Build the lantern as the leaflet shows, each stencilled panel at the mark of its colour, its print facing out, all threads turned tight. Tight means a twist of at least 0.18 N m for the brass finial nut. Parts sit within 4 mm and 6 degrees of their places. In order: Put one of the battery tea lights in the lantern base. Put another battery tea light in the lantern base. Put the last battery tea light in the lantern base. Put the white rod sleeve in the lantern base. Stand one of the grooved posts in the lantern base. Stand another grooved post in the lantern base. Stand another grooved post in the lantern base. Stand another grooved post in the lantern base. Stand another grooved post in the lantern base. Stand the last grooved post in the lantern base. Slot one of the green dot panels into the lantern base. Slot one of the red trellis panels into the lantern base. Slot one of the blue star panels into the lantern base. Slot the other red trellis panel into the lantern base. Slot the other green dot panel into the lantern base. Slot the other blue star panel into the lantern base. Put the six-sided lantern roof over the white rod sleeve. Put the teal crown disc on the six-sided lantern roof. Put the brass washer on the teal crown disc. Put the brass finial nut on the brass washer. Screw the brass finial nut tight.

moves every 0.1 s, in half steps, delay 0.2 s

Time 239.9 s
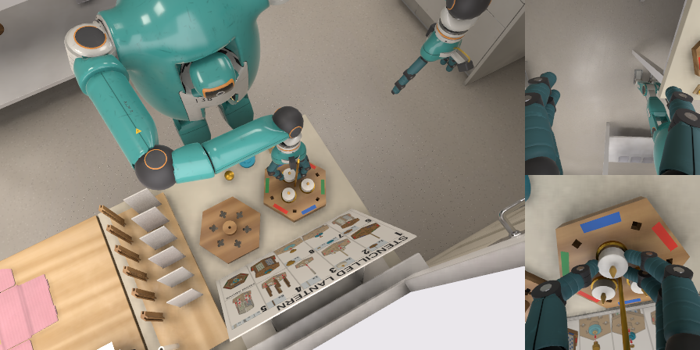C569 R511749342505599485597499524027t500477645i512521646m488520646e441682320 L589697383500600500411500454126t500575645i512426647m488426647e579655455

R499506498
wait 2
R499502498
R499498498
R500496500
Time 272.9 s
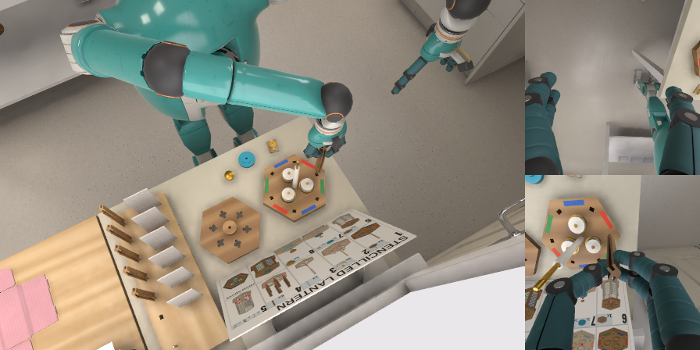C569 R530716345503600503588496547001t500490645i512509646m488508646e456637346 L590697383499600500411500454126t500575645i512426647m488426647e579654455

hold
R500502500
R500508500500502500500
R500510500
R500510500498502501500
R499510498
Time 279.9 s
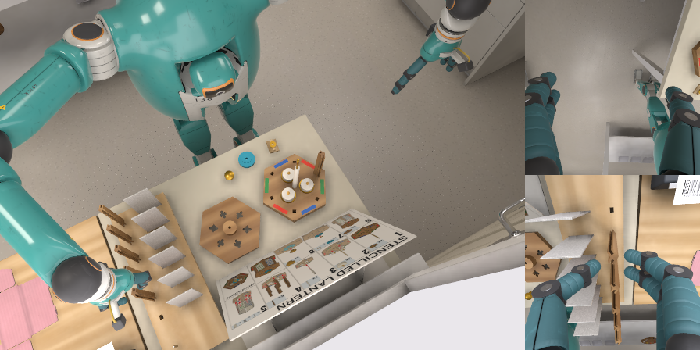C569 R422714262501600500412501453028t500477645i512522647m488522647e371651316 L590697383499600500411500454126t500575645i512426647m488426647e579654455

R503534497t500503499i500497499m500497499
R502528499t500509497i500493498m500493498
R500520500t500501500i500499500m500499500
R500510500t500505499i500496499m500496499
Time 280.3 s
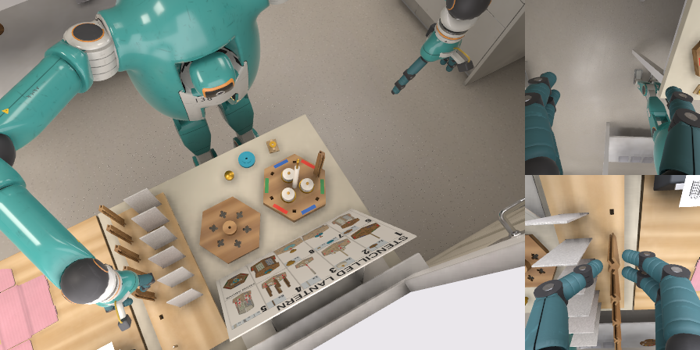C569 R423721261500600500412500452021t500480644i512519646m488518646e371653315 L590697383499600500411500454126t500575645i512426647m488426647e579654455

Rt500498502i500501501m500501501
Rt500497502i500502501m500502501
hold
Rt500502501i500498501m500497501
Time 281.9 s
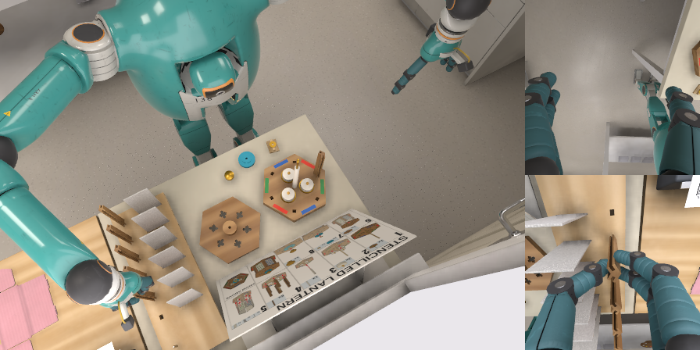C569 R423722261500600500412500452001t500491645i512510646m488509647e371654315 L590697383499600500411500454126t500575645i512426647m488426647e579654455

R500442500501506502500
R501420502501512502500e507464510
R503400503500518500500
R506386506500524500500
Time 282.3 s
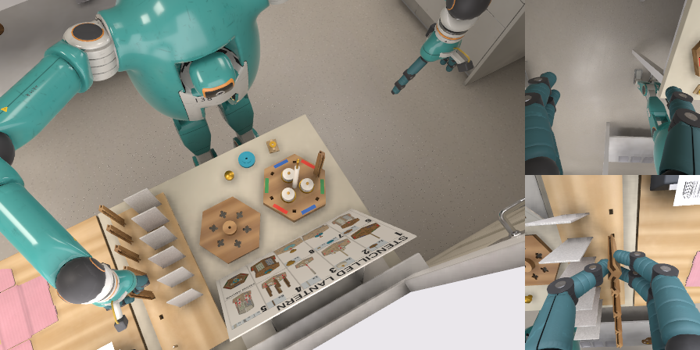C569 R423710262500600500410500456001t500491645i512509646m488509647e372649317 L589697383499600500411500454126t500575645i512426647m488426647e579654455

R517388520501530502500
R529392533501532502500
R543408550500532500500
R556426566500534500500e518456517
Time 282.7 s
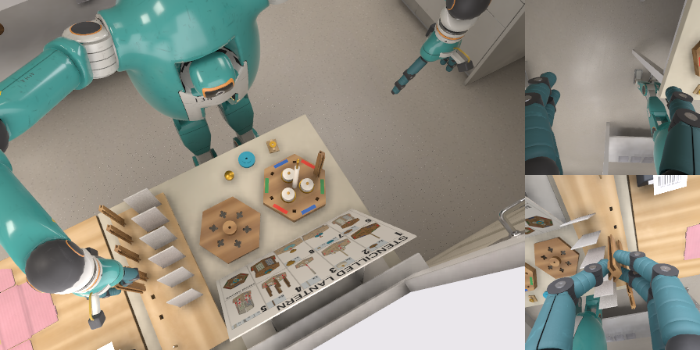C569 R425688265499600500404499473001t500491645i512509646m488509647e374642319 L589697383499600500411500454126t500575645i512426647m488426647e579654455

R565448580501536502500
R572468589501538502500
R576486589501540502500
R577496591500542500500
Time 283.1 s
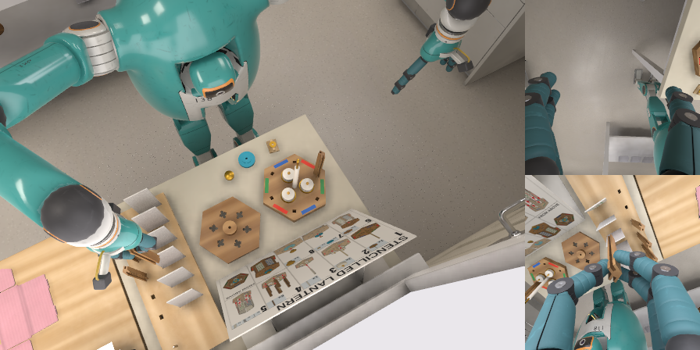C569 R440673283498600499400498503001t500491645i512509646m488509647e379632323 L590697383499600500411500454126t500575645i512426647m488426647e579655455

R577500591500542500500e537470511
R577500591502544499500e544468513
R577500591502544499500e550470514
R577502591502544499500e555470516
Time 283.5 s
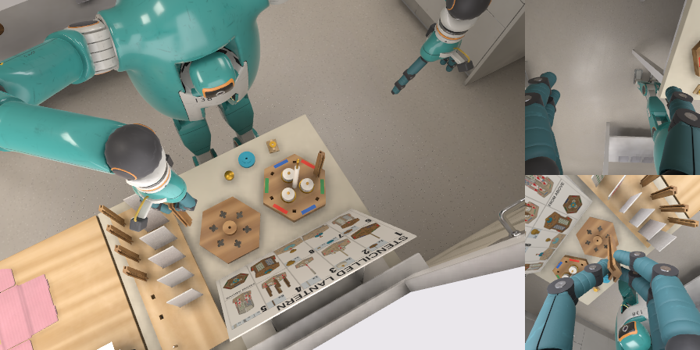C569 R457673303498600499406498535001t500491645i512509646m488509647e387625325 L589697383500600500411500454126t500575645i512426647m488426647e579654455

R577500591502544499500
R577500593502544499500
R577500591502542499500
R577500591500542500500
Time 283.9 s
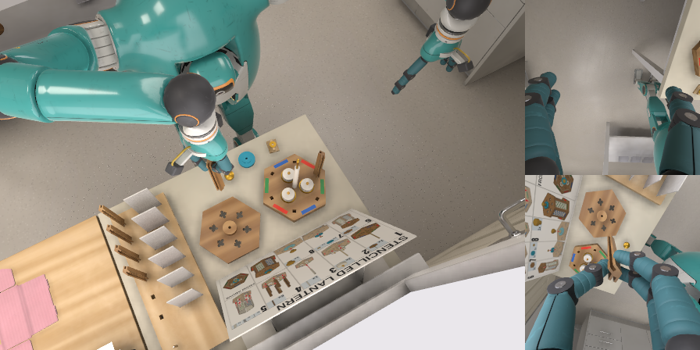C569 R474673324497600501423497564001t500491645i512509646m488509647e401619329 L590697383499600500411500454126t500575645i512426647m488426647e579654455

R578500589500542500500e578474541
R583500585502542499500e581478546
R590500579502540499500e587486550
R594508565502538499500e590496547
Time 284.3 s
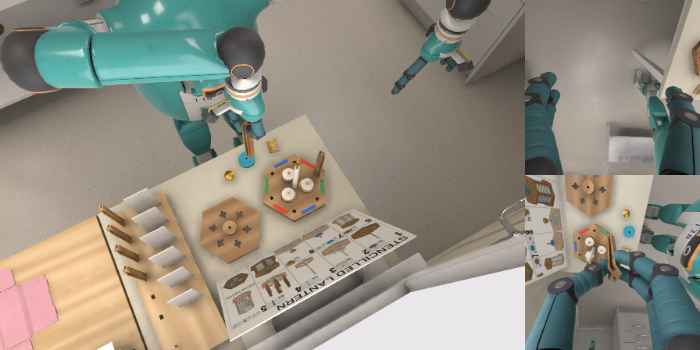C569 R492673344497600502447497585001t500491645i512509646m488509647e418614338 L590697383500600500411500454126t500575645i512426647m488426647e579654455

R590530541502538499500
R579558519502536499500
R554586504499534498500
R529608499499532498500
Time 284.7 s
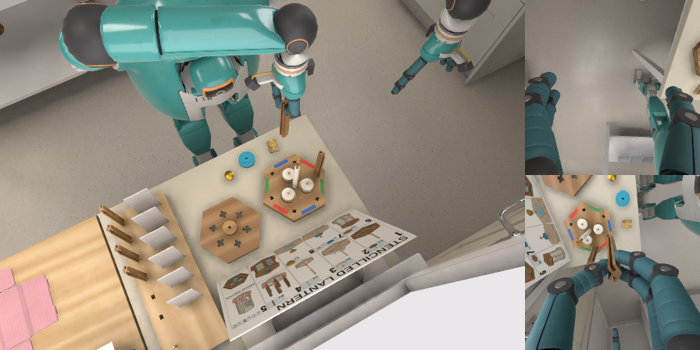C569 R511680354497600504473496596001t500491645i512509646m488509647e438617347 L590697383499600500411500454126t500575645i512426647m488426647e579654455

R510612499499528498500
R502606499501524497500
R500588500501518497500
R500570500500514500500
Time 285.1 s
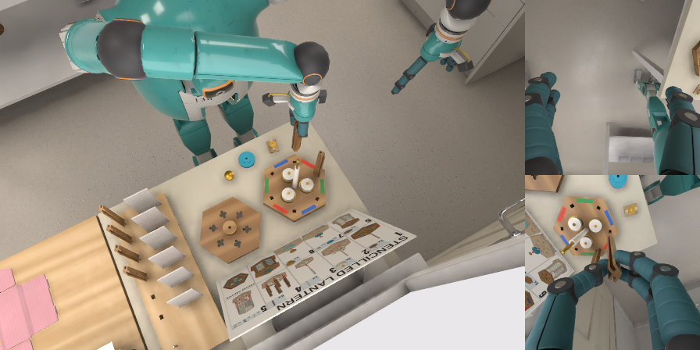C569 R515701354499600504493496600001t500491645i512509646m488509647e443622345 L590697383499600500411500454126t500575645i512426647m488426647e579654455

R500548500500510500500
R500530500
R499516498
R499506498
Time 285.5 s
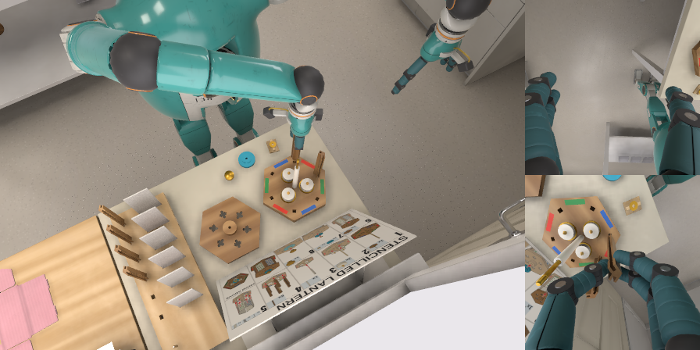C569 R515716354499600504503496600001t500491645i512509646m488509647e447628343 L590697383499600500411500454126t500575645i512426647m488426647e579654455

R500502500
hold
hold
hold
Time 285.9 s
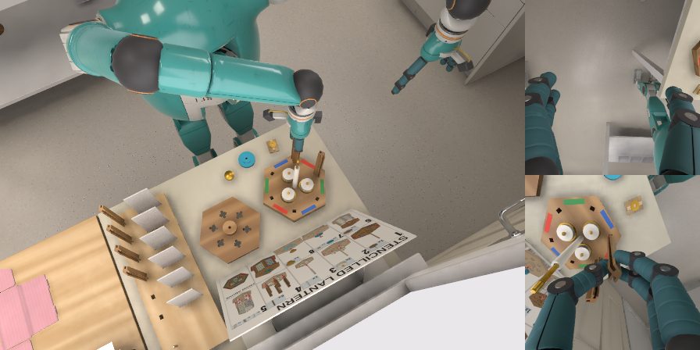C569 R515717354500600504503496600001t500491645i512509646m488509647e447628343 L590697383499600500411500454126t500575645i512426647m488426647e579654455

R500502500
R500506500503498501500
R500510500
R502510499
R501510497
R500512500
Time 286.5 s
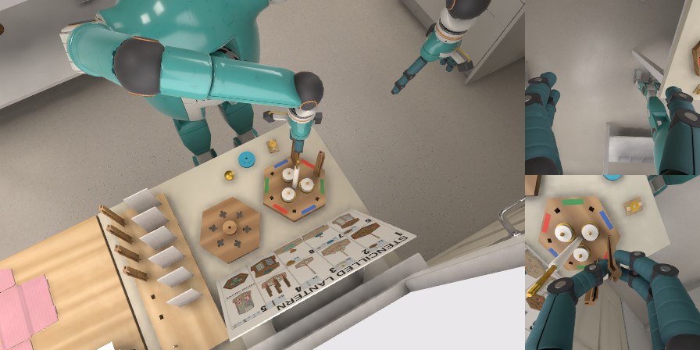C569 R515718354499600505502495600001t500491645i512509646m488509647e448630342 L590697383499600500411500454126t500575645i512426647m488426647e579654455

R500512500
R500512500
R500510500e503500503
R498510501e503500503
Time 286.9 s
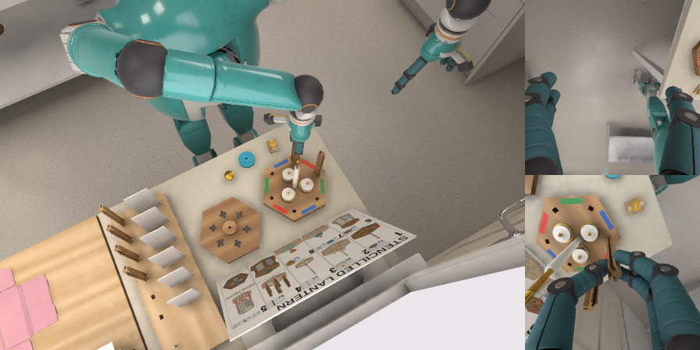C569 R515721354499600505502495600001t500491645i512509646m488509647e448631342 L590697383499600500411500454126t500575645i512426647m488426647e579654455

R498510501e505502503
R500508500
hold
hold
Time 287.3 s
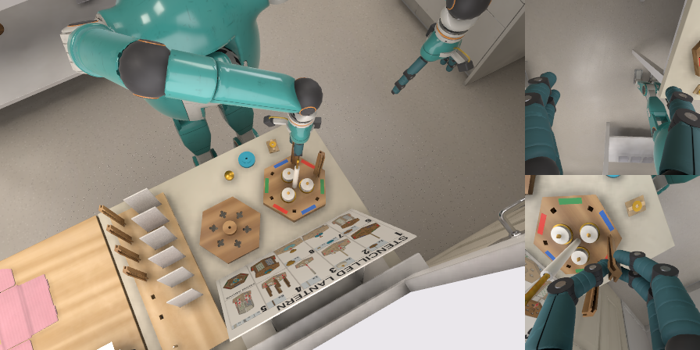C569 R515723354499600505502495600001t500491645i512509646m488509647e449631343 L590697383499600500411500454126t500575645i512426647m488426647e579654455

Rt500510495i500491496m500490496
Rt500503499i500497499m500497499
Rt500499500i500501500m500501500
Rt500498500i500503500m500502500
Rt500497500i500503500m500503500
Rt500496500i500504500m500505500
Rt500488500i500511500m500512500
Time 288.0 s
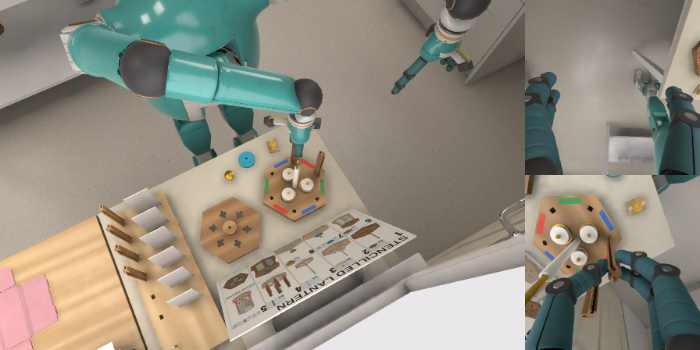C569 R515723354499600505502495600006t500488646i512512647m488512647e449631343 L590697383499600501411500454126t500575645i512426647m488426647e579654455

Rt500490500i500509500m500510500
R500500500
Rm500502500
hold
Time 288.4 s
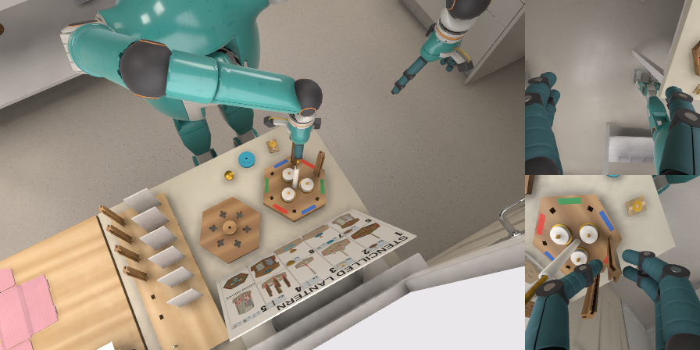C569 R515723354499600505502495600026t500478646i512521647m488522647e449631343 L590697383499600500411500454126t500575645i512426647m488426647e579654455

hold
R500496500
R500480500
R495464497500496500500
R477454486500488500500
R456454472500478500500
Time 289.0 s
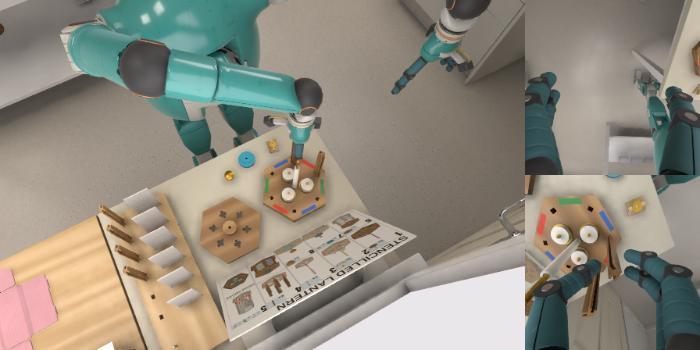C569 R515721354499600505502495600028t500477646i512522647m488522647e449630343 L590697383499600500411500454126t500575645i512426647m488426647e579654455

R428470449500466500500
R408490432498454501500
R400500422498446501500
R400500420500442500500
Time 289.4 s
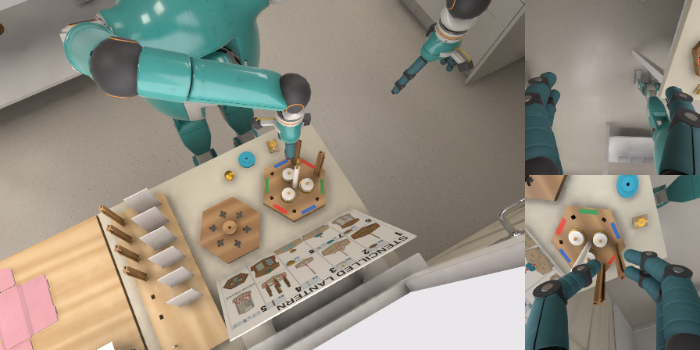C569 R503712345498600505481495598028t500477646i512522647m488522647e432625334 L590697383499600500411500454126t500575645i512426647m488426647e579654455

R402500422500438500500
R402500422498434501500e401514464
R404500421498432501500e402514474
R404500421498430501500
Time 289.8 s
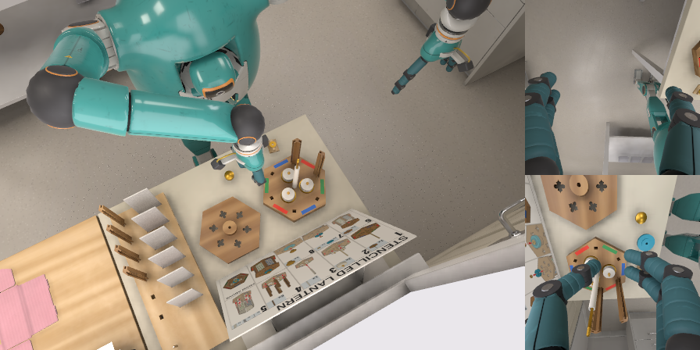C569 R484712330498600503444496583028t500477646i512522647m488522647e415627325 L590697383499600500411500454126t500575645i512426647m488426647e579654455

R402502420498430501500
R402500420499430498500
R402500422499432498500
R402500422500434500500e414526506
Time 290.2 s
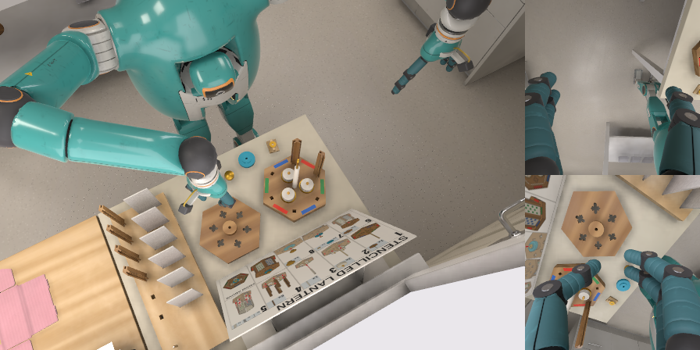C569 R459712310498600500407498538028t500477646i512522647m488522647e387634320 L590697383499600500411500454126t500575645i512426647m488426647e579654455

R404500421500436500500e426524511
R404500421500438500500e433524513
R407498422499446498500e442522514
R413502429500454500500e457522509
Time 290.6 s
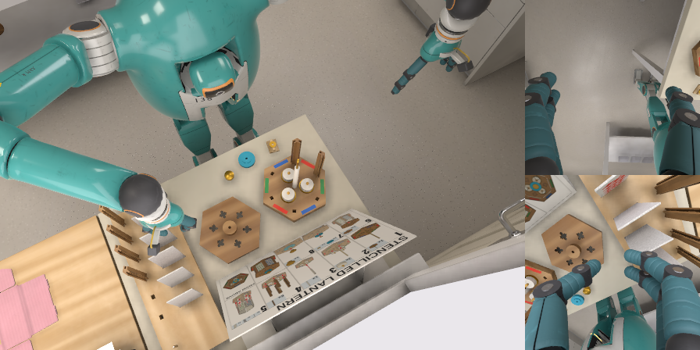C569 R438712292499600500401499489028t500477646i512522647m488522647e369639322 L590697383499600500411500454126t500575645i512426647m488426647e579654456

R427498441500462500500
R441502453500472500500
R463504470498482501500
R480506483
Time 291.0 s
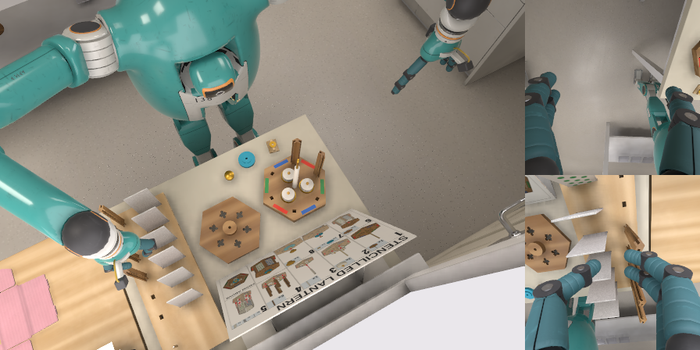C569 R420712277500600501409500458028t500477646i512522647m488522647e361644324 L589697383499600500411500454126t500575645i512426647m488426647e579654455

R493504492500496500500
R499502496500498500500
hold
hold
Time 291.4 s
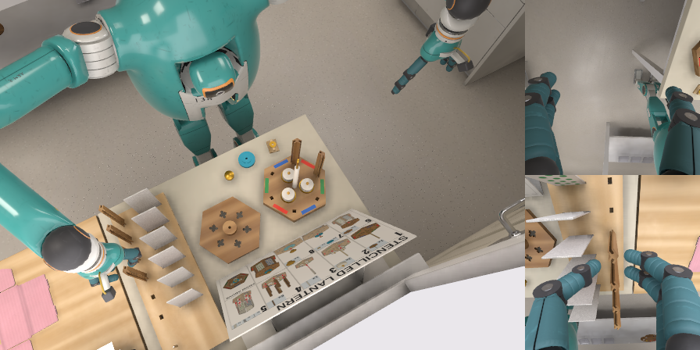C569 R416713274500600500412500452028t500477646i512522647m488522647e361645324 L590697383499600500411500454126t500575645i512426647m488426647e579654455

R501510502t500504500i500496500m500496500
R502522499t500505499i500497499m500495499
R502534499500502500500t500503500i500497500m500497500
R502538499t500504498i500496499m500495498
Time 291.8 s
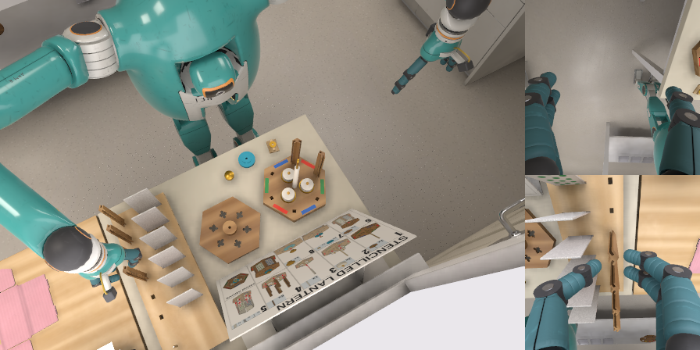C569 R416715274500600500412500452022t500480645i512520646m488520647e361645323 L590697383499600500411500454126t500575645i512426647m488426647e579654455

R502532499t500500501i500499500m500499500
R500522500t500499500
hold
R498504501m500501500
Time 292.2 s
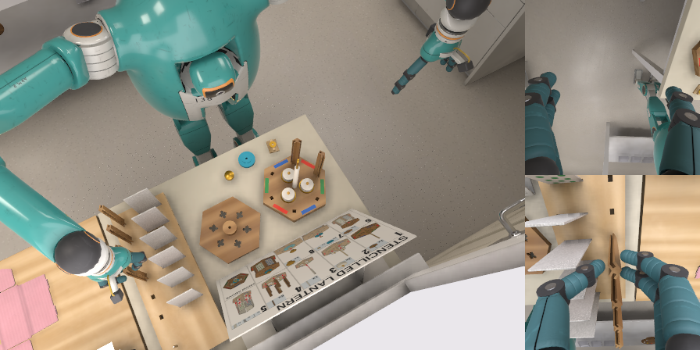C569 R416722274500600500412500453018t500482645i512517646m488517646e361647322 L590697383499600500411500454126t500575645i512426647m488426647e579654455

hold
hold
Rt500503500i500497500m500496500
Rt500504500i500496500m500495500
hold
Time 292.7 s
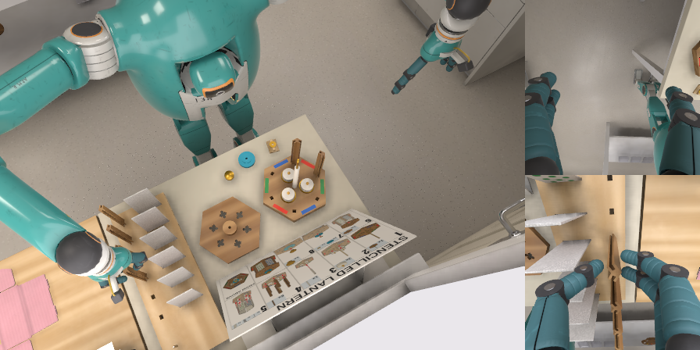C569 R416723274500600500412500453020t500481645i512518646m488518646e361648322 L590697383499600500411500454126t500575645i512426647m488426647e579654455

Rt500504500i500496500m500495500
Rt500504500i500496500m500495500
Rt500504500m500495500
Rt500504500i500496500m500495500
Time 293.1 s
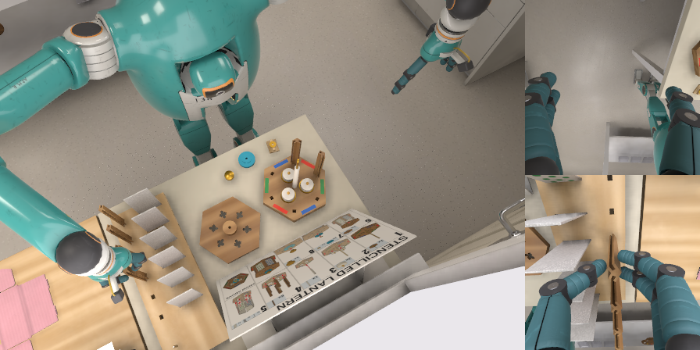C569 R416723274500600500412500453010t500485645i512513646m488512647e361648322 L590697383499600500411500454126t500575645i512426647m488426647e579654455

Rt500502501i500496501m500495500
Rt500499500i500496500m500500499
Rt500504498i500498499m500497498
Rt500511495i500495497m500493496
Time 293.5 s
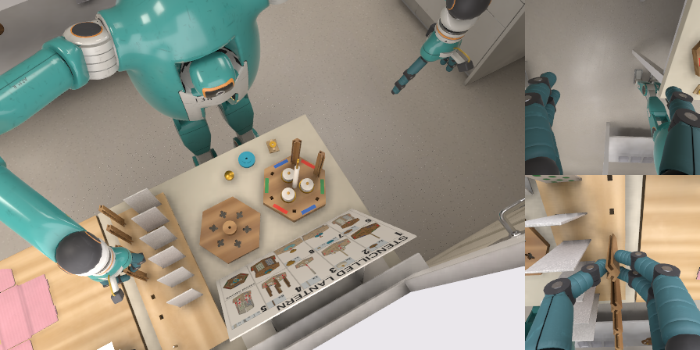C569 R416722274500600500412500453005t500487646i512510647m488509647e361648322 L590697383499600500411500454126t500575645i512426647m488426647e579654455

Rt500517492i500492495m500488495
R500496500i500490495m500488495
R500482500m500487495
R502462499
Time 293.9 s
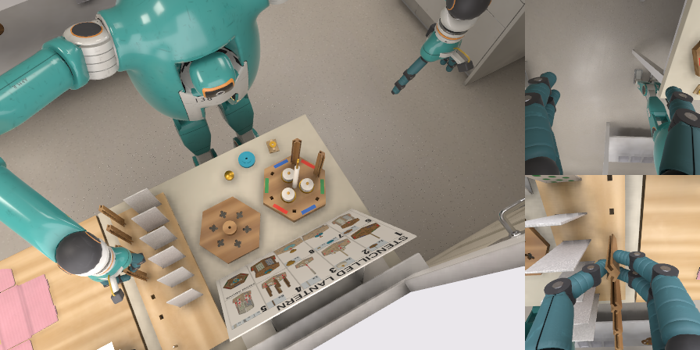C569 R416723274500600500412500453002t500489645i512509646m488508646e361648322 L590697383499600500411500454126t500575645i512426647m488426647e579654455

R502436499500494500500e501476510
R500412500500486500500
R500394500500478500500
R500384500501472502500
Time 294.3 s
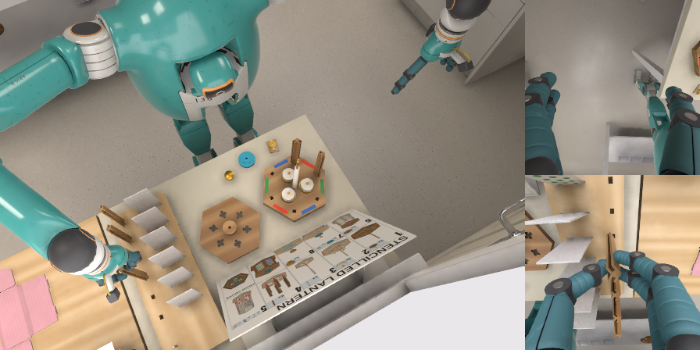C569 R416711274500600500413500450001t500490645i512509646m488508647e361643324 L589697383500600500411500454126t500575645i512426647m488426647e579654455

R507376502501468502500
R517378507501466502500e527462506
R546402521501464502500e542460501
R578428536500462500500e553464496
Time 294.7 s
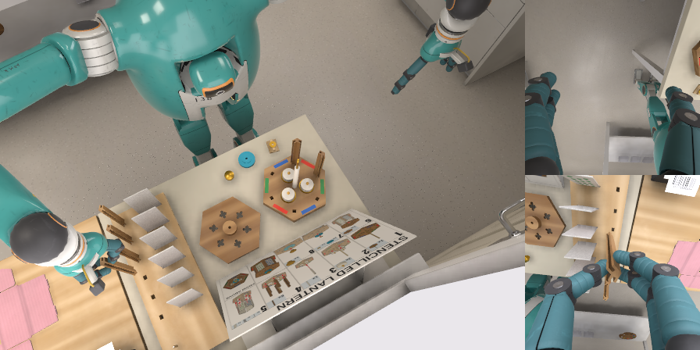C569 R417685274500600499426499432001t500490645i512509646m488508647e364636326 L589697383499600500411500454126t500575645i512426647m488426647e579654455

R600462544498460501500
R612488549498460501500
R615502552501458502500
R615500552500456500500
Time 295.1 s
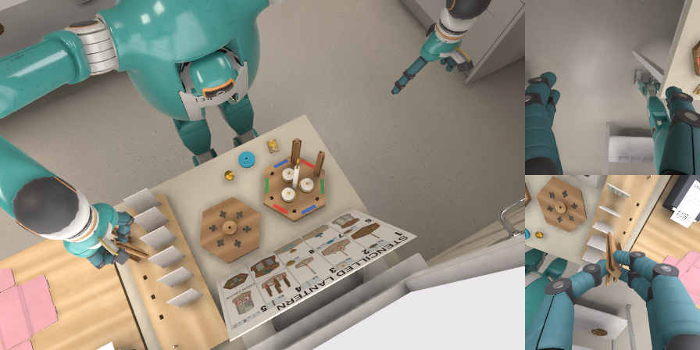C569 R435672282499600498450498414001t500490645i512509646m488508647e377631324 L590697383500600500411500454126t500575645i512426647m488426647e579654455

R615500552500456500500e577486497
R613500553500456500500e584488499
R615500552499454498500e589492502
R615502552499454498500e594498504
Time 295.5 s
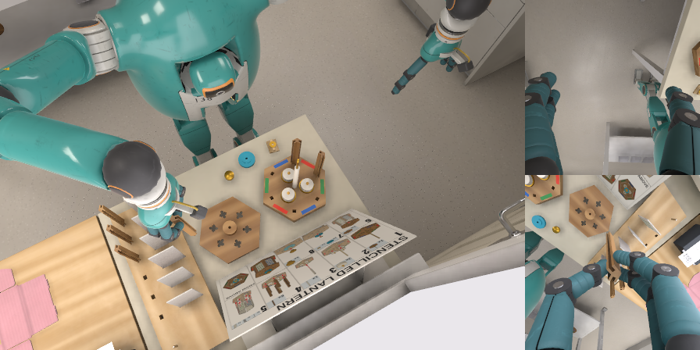C569 R457673293499600498477498403001t500490645i512509646m488508647e390629323 L589697383500600501411500454126t500575645i512426647m488426647e579654455

R613498553499456498500e596500512
R613500553499456498500e600502519
R615500552499456498500
R615502552498456501500
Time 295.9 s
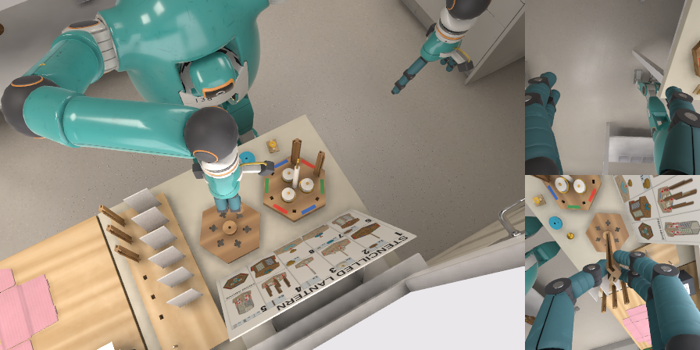C569 R486672306500600498516498401001t500490645i512509646m488508647e417628325 L590697383500600500411500454126t500575645i512426647m488426647e579654455

R613498553497456499500
R613504553499458498500
R607520548499460498500
R598544545499462498500
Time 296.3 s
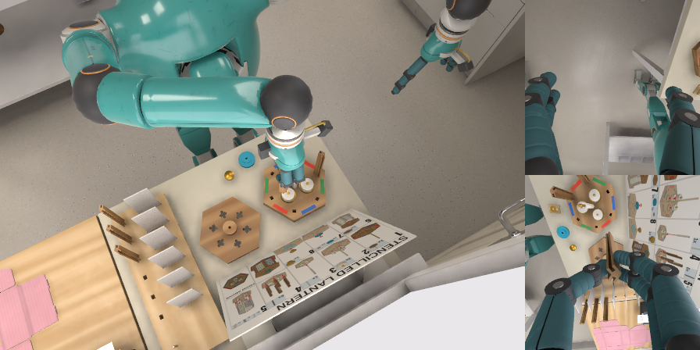C569 R511673318501600497548497412001t500490645i512509646m488508647e442633335 L590697383500600500411500454126t500575645i512426647m488426647e579654455

R568578529497464499500
R536606514497466499500
R511616503499470498500
R502612499501474497500e484536463
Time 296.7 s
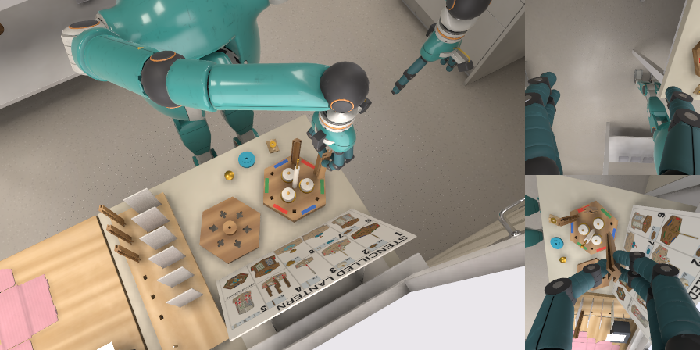C569 R529686326502600497571497430001t500490645i512509646m488508647e456643341 L590697383499600500411500454126t500575645i512426647m488426647e579654455

R500596500499478498500e487532471
R498576501499484498500e490532476
R498554501500490500500e495524485
R500534500500494500500e498514494
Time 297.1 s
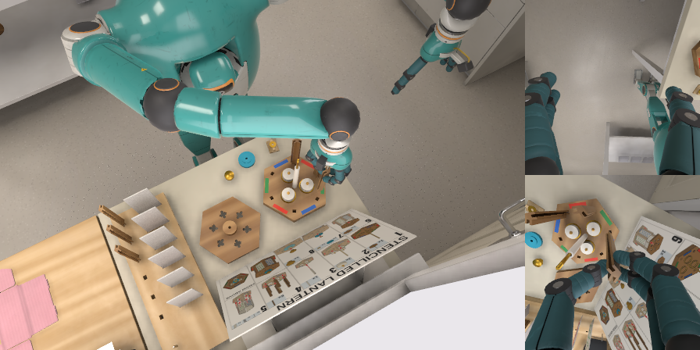C569 R530707326503600498582496443001t500490645i512509646m488508647e454649335 L589697383499600500411500454126t500575645i512426647m488426647e579654455

R500520500
hold
hold
hold
